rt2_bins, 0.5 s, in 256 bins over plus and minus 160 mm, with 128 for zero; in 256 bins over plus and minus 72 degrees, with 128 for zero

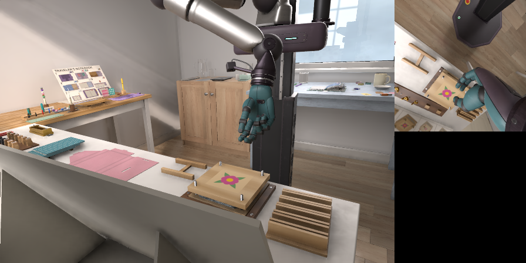R 399 15 123, 86 -10 -50, -50 5 -87, 20, tips 14 29 124, 23 64 125, 7 64 126, -10 40 66, -22 39 59. Base. Camera 974 199 331, -83 -46 -31, -46 88 -6

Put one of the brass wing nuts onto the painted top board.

0 128 123 138 129 132 128 202 128 128 128 128 128 128 128 128 128 128 128 128 128 128 128 128 128 128
